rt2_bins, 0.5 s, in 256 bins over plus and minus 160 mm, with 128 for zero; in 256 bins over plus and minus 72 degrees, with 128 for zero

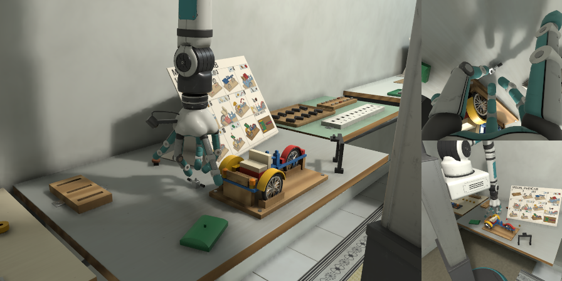R 395 231 52, 0 0 -100, 35 -94 0, 27, tips 0 -22 147, 109 -35 133, 13 17 147, -12 17 147, -111 -36 131. Base. Camera -358 525 388, 87 -38 -31, -41 -91 0

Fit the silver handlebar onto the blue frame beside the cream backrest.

0 128 127 107 128 128 128 212 128 128 128 128 128 128 128 128 128 128 128 128 128 128 128 128 128 128
